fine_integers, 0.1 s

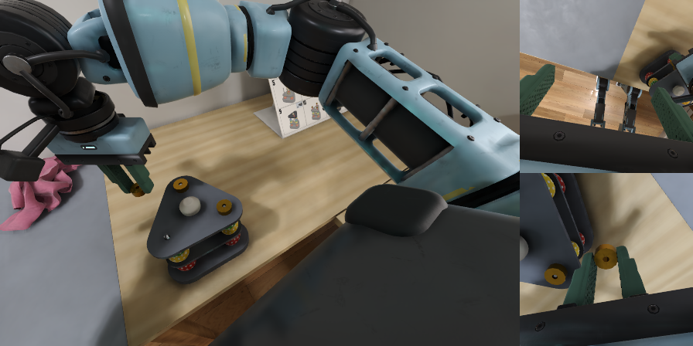R 505 -12 157, 0 -1 -100, 62 79 0, 24. L 515 186 388, 0 0 -100, 0 -100 0, 110. Base. Head -38 48. Camera 206 -48 427, 53 -41 -75, -61 -79 0
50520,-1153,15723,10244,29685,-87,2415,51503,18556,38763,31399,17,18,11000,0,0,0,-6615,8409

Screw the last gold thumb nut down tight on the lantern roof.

48297,-828,17308,4649,31099,-37,0,51513,18533,38760,31402,16,20,11000,5,-1,0,-6609,8407
